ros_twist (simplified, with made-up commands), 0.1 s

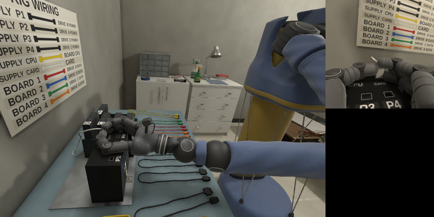R 390 -1048 969, -21 -97 9, -97 22 7, 3, tips 0 -15 157, 15 5 159, -15 16 160. Base. Camera 788 -901 1231, -91 9 -41, 7 100 7

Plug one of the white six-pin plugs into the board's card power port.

twist: {linear: {x: 0.008, y: 0.005, z: 0.002}, angular: {x: 0.00, y: 0.00, z: 0.00}}
gripper: {position: 0.028}
thumb: {thumb_x: 0.000, thumb_y: -0.033, thumb_z: -0.011}
index: {index_x: 0.000, index_y: 0.027, index_z: 0.000}
middle: {middle_x: 0.000, middle_y: 0.034, middle_z: -0.001}
cmd_vel: {linear: {x: 0.000, y: 0.000}, angular: {z: 0.00}}
